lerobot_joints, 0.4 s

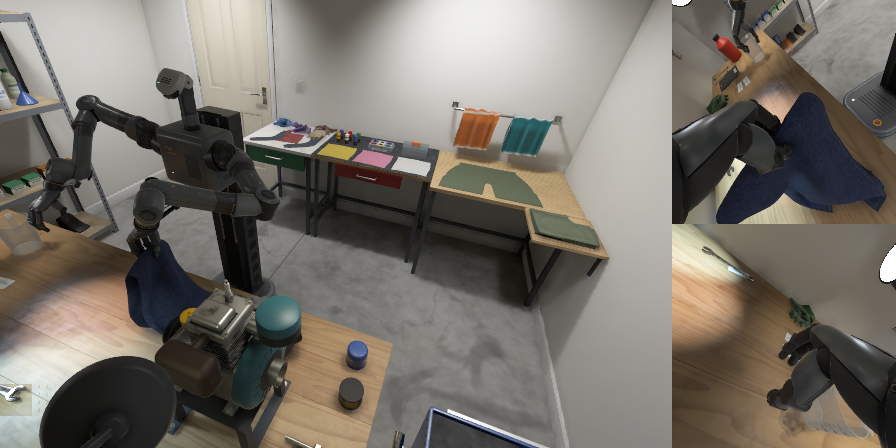R joints 91 107 -115 135 45 -43 73, 508 -329 184, -1 -1 -100, 100 -8 -1, 51, tips 17 13 123, 27 80 125, 6 80 124, -16 80 121. L joints 41 67 -23 112 101 -91 -39, 514 232 254, -1 19 -98, -5 98 19, 0, tips 17 -45 120, 25 -61 125, 6 -62 125, -13 -55 121. Torso joints 672. Base. Camera 1014 1048 956, -76 -30 -57, -40 91 6
{"right_j1.pos": 91.4, "right_j2.pos": 106.7, "right_j3.pos": -114.9, "right_j4.pos": 135.0, "right_j5.pos": 45.4, "right_j6.pos": -42.7, "right_j7.pos": 73.2, "right_grip.pos": 53, "right_thumb_x.pos": 16.8, "right_thumb_y.pos": 13.0, "right_thumb_z.pos": 123.4, "right_index_x.pos": 26.6, "right_index_y.pos": 79.9, "right_index_z.pos": 124.6, "right_middle_x.pos": 5.6, "right_middle_y.pos": 80.3, "right_middle_z.pos": 124.4, "right_ring_x.pos": -15.5, "right_ring_y.pos": 79.9, "right_ring_z.pos": 120.9, "left_j1.pos": 41.4, "left_j2.pos": 67.4, "left_j3.pos": -22.9, "left_j4.pos": 112.2, "left_j5.pos": 100.6, "left_j6.pos": -90.9, "left_j7.pos": -38.9, "left_grip.pos": 0, "left_thumb_x.pos": 17.3, "left_thumb_y.pos": -45.5, "left_thumb_z.pos": 119.7, "left_index_x.pos": 24.8, "left_index_y.pos": -60.9, "left_index_z.pos": 124.7, "left_middle_x.pos": 5.6, "left_middle_y.pos": -61.6, "left_middle_z.pos": 124.8, "left_ring_x.pos": -13.3, "left_ring_y.pos": -55.3, "left_ring_z.pos": 120.8, "t1.pos": 672.5, "forward.pos": 0.0, "left.pos": 0.0, "turn_left.pos": 0.0}

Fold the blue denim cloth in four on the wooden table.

{"right_j1.pos": 91.3, "right_j2.pos": 106.7, "right_j3.pos": -115.0, "right_j4.pos": 135.0, "right_j5.pos": 45.1, "right_j6.pos": -42.7, "right_j7.pos": 73.4, "right_grip.pos": 53, "right_thumb_x.pos": 16.8, "right_thumb_y.pos": 13.0, "right_thumb_z.pos": 123.4, "right_index_x.pos": 26.6, "right_index_y.pos": 79.9, "right_index_z.pos": 124.6, "right_middle_x.pos": 5.6, "right_middle_y.pos": 80.3, "right_middle_z.pos": 124.4, "right_ring_x.pos": -15.5, "right_ring_y.pos": 79.9, "right_ring_z.pos": 120.9, "left_j1.pos": 41.1, "left_j2.pos": 70.8, "left_j3.pos": -17.3, "left_j4.pos": 108.2, "left_j5.pos": 107.8, "left_j6.pos": -93.5, "left_j7.pos": -42.9, "left_grip.pos": 0, "left_thumb_x.pos": 21.3, "left_thumb_y.pos": -69.5, "left_thumb_z.pos": 106.6, "left_index_x.pos": 22.7, "left_index_y.pos": -40.4, "left_index_z.pos": 116.2, "left_middle_x.pos": 5.6, "left_middle_y.pos": -50.9, "left_middle_z.pos": 120.2, "left_ring_x.pos": -13.5, "left_ring_y.pos": -55.2, "left_ring_z.pos": 121.1, "t1.pos": 673.3, "forward.pos": 0.0, "left.pos": 0.0, "turn_left.pos": 0.0}
